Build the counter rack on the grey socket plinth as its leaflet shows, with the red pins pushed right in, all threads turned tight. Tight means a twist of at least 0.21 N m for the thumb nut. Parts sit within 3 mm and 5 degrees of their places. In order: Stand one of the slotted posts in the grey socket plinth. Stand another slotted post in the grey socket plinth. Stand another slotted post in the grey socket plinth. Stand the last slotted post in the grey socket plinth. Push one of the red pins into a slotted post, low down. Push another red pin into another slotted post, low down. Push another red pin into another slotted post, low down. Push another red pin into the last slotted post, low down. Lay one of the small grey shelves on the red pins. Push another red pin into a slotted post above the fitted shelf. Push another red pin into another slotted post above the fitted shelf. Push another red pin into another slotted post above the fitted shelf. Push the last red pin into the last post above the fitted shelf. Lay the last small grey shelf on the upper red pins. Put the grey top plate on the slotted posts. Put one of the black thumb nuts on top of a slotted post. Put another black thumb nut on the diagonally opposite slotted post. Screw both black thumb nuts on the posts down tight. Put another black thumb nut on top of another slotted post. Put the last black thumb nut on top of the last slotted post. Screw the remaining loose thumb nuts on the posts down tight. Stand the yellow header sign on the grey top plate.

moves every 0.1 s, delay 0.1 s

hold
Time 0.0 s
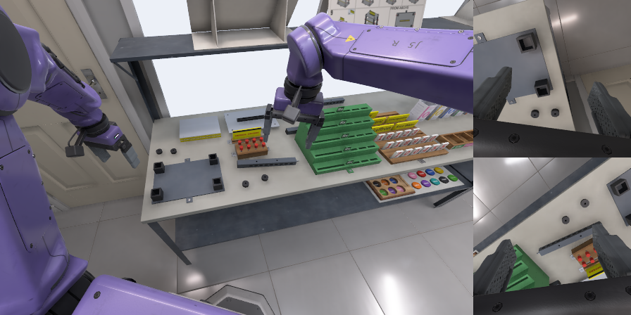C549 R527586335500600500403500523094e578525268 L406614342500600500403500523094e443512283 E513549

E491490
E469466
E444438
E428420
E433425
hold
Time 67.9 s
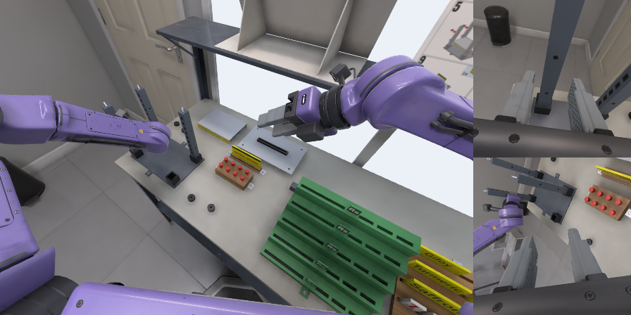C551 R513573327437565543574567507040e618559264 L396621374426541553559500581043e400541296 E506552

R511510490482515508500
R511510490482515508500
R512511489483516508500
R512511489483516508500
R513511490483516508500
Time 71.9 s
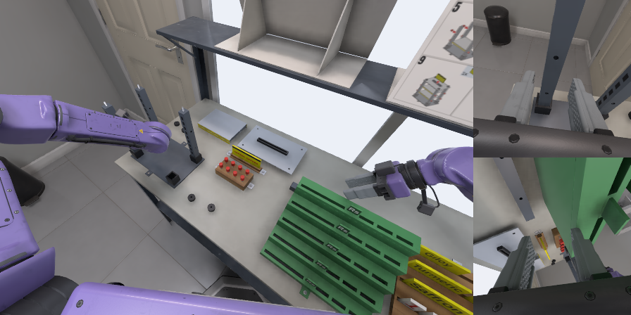C551 R575622315436575517447473419046e630577224 L396621374426541553559500581043e400541296 E506552

R512513515499500498500
R513526513497501498500
R511538508495501498500
R510545503494502498500
R509544502495502498500
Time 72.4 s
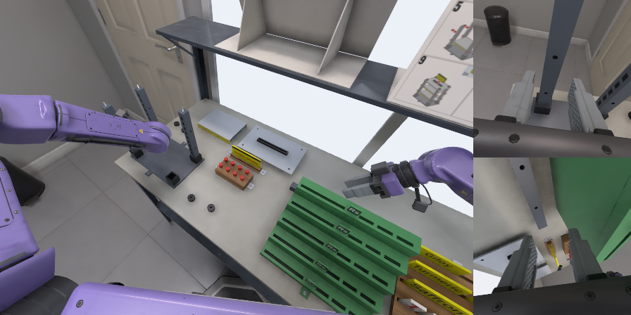C551 R579631319438577514446471421041e630576229 L396621374426541553559500581043e400541296 E506552

R508538501495502498500
R506528501
R503516500498501499500
hold
hold
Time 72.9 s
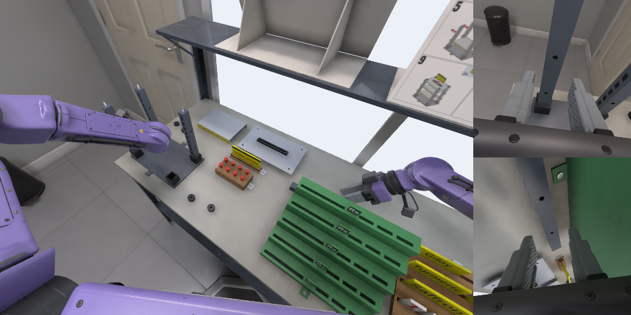C551 R582644320439579511444468424041e629576234 L396621374426541553559500581043e400541296 E506552

hold
hold
R497510501499500501500
R493520501
R489530501
R488533502499501501500
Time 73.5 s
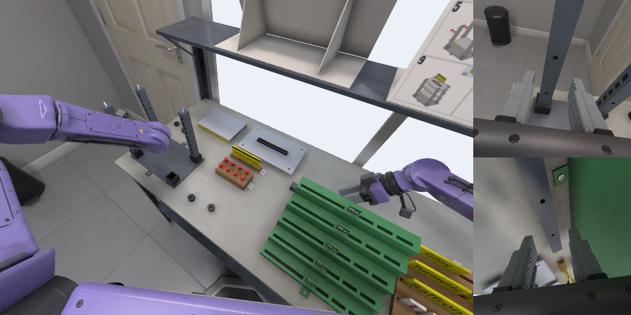C551 R581647320439578511444467424041e629576236 L396621374426541553559500581043e400541296 E506552

R489530502
R492524501
R495515500
hold
hold
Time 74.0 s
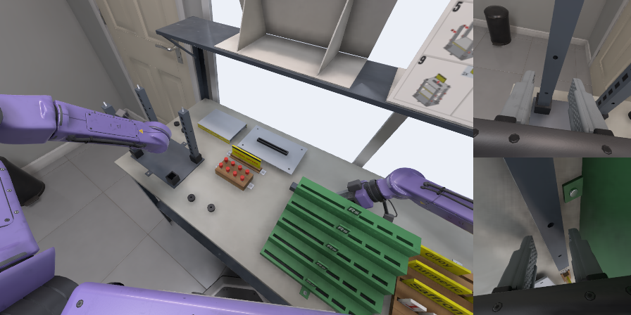C551 R577658321438578510444466425041e628577242 L396621374426541553559500581043e400541296 E506552

R500500500500500500460
hold
R500500500
hold
R500500499
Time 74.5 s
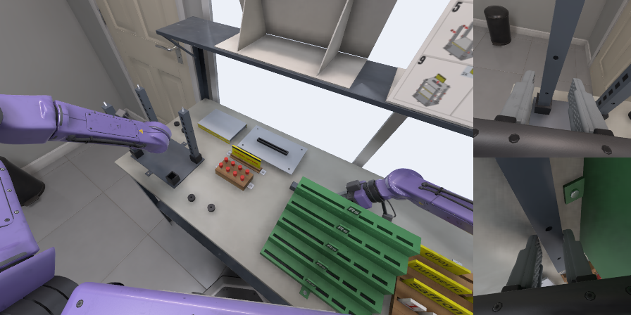C551 R577658321438578511444466425028e628577242 L396621374426541553559500581043e400541296 E506552

R500491499
R500482499
R500476500
R500475501
R500482500
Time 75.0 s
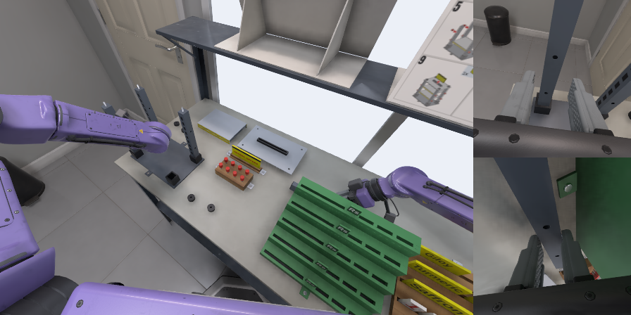C551 R577654320438578510444466425025e628576240 L396621374426541553559500581043e400541296 E506552

hold
hold
hold
hold
R494483504506500499500 L489500490
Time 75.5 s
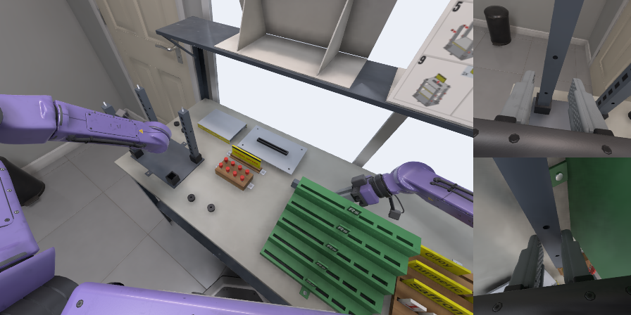C551 R577650320438578510444466425025e629576239 L396621374426541553559500581043e400541296 E506552

R488467508512499497500 L478500480
R481449513518498495500 L463499470
R476441514521497494500 L454499465e462497465
R472439515523496494500 L449500466e459500461
R471442516523494493500 L449501470e462503460
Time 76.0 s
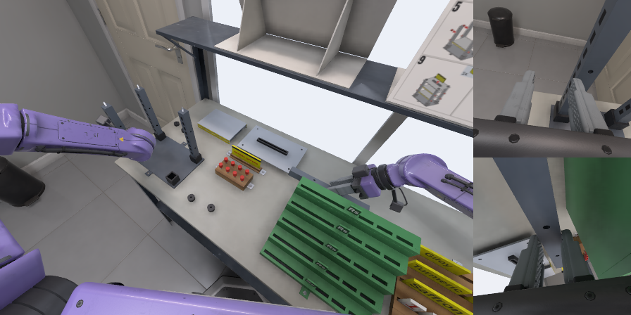C551 R571634325443578524444484419025e629575234 L385621365426541554559500581043e392539289 E506552

R470449515522492493500 L457501477e471503466
R469456514521490492500 L467501483e480503474
R468464512520488492500 L480500490
R467470512519486491500 L490500495
R466478510518485490500
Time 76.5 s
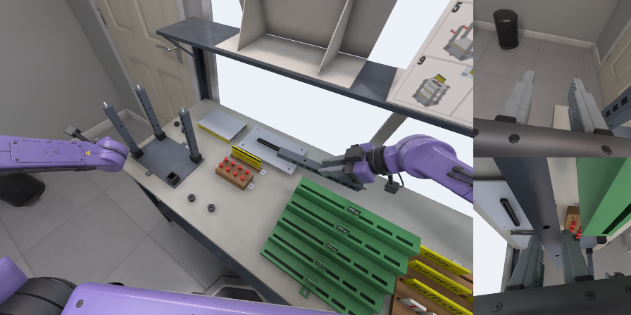C551 R559615331447575541455516412025e629573235 L370622357426542554559500581043e380540276 E506552

R466484509517484489500
R466490507516484489500e495492524
R466495506515484488500e494492526
R466499505514484487500e492493529
R466501505513484487500
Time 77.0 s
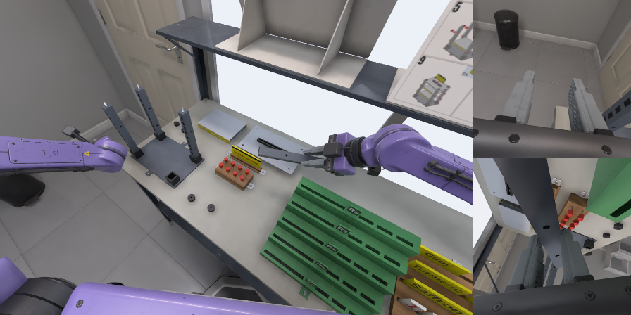C551 R545610334450573546481542411025e628569244 L369621357426541553559500581043e380540275 E506552

R466502504513484487500
R466503504513483487500
R465503503514483487500
R465503503514483487500
R464502503514484488500
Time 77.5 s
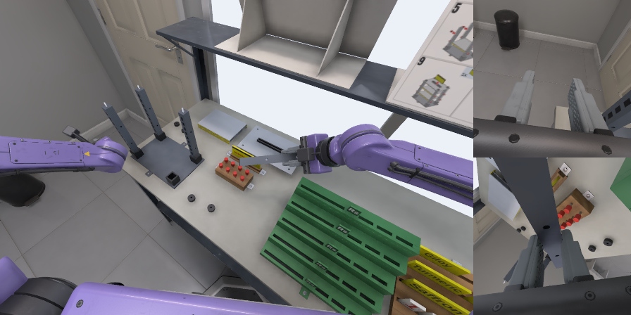C551 R531612336453574548511559420025e623565257 L369622357426541553559500581043e380541275 E506552

R464502503514483488500
R463500503514483489500e481495529
R463500502514483489500
R463499502514483489500
R463498502515483489500
